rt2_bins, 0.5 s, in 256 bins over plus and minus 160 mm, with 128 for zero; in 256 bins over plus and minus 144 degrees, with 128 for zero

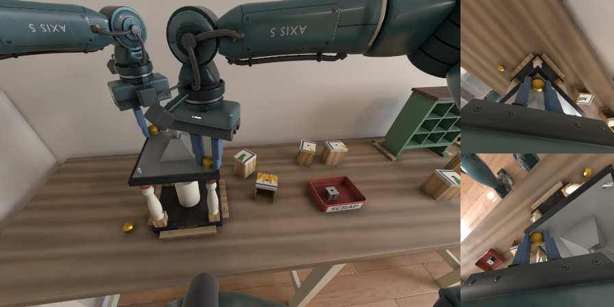R 393 -2 217, 0 0 -100, 45 89 0, 25. L 530 133 216, 0 1 -100, 53 -85 -1, 25. Base. Head -7 39. Camera 114 -10 458, 77 -9 -63, -12 -99 0

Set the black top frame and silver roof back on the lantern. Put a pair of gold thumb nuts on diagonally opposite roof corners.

0 127 129 128 128 128 72 210 128 128 128 128 128 71 211 128 128 128 128 128
